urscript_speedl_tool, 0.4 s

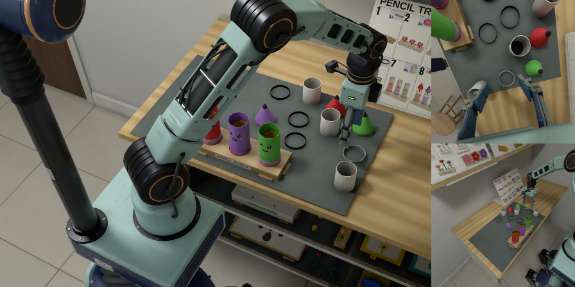R 265 1076 986, -2 100 -1, 49 1 87, 76. Base. Camera 1189, -6 74 67, 100 8 0

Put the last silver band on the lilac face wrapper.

speedl(in_tool([-0.023, 0.013, 0.093, 0.00, 0.00, 0.00]), a=5)
rq_move(115)
set_base([0.000, 0.000, 0.000])
